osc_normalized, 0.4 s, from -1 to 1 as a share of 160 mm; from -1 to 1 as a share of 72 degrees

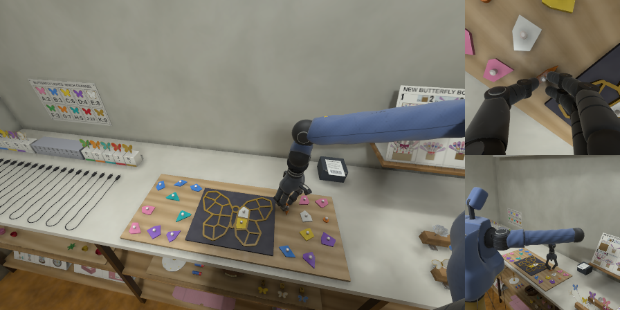R 634 -434 43, 0 1 -100, -24 97 1, 12, tips 0 -18 177, 15 17 178, -15 17 178. Head -17 38. Camera 139 -34 785, 75 -23 -62, -29 -96 0

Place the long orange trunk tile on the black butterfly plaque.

[-0.006, 0.005, -0.020, 0.000, 0.000, 0.000, 0.83, 0.000, -0.006, -0.001, 0.000, 0.000, 0.000, 0.000, 0.000, 0.000, 0.000, 0.000]
